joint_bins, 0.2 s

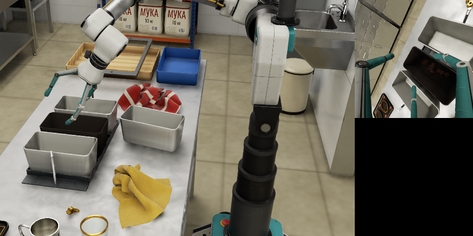R joints 109 2 -108 78 -105 69 83, 664 135 162, 57 -2 -82, -82 3 -57, 127, tips 0 -70 199, 60 35 199, -60 35 200. Torso joints 367. Base. Camera 173 1416 926, 8 -85 -51, -99 -11 3

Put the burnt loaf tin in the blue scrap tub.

126 128 127 128 126 127 129 185 128 128 128 128 128 128 128 128 128 128 128 128 128
